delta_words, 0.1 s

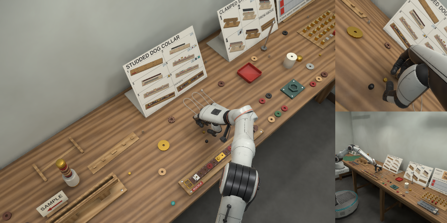R 183 1340 744, -5 100 5, -77 -7 64, 9, tips 24 45 155, 25 89 156, 9 61 105, -14 57 94, -30 56 84. Base. Camera 1361, 0 85 53, 100 0 0

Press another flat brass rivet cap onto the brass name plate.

R left 4 down 13 near 2 tipaway 0 close 1t500500500i500500499m499501500l500500499 B500500500
